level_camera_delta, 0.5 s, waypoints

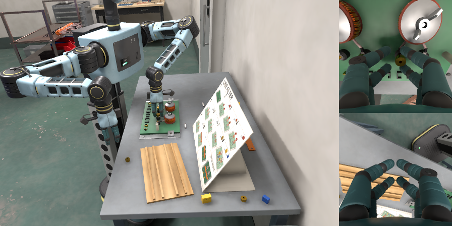R -257 563 738, 0 100 0, -42 0 91, 3, tips 19 -9 131, 19 9 131, -19 9 131, -19 -10 131. L -98 667 1085, 0 100 0, -1 0 -100, 15, tips 19 15 131, 19 -15 131, -19 -16 131, -19 16 131. Base. Camera 713, -3 53 85, 100 6 0

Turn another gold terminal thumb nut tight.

R501500500500500500501t500500500i500501499m500500500r500500500 L461501495500500500499t500500500i500501500m500500500r500500500 B500500500
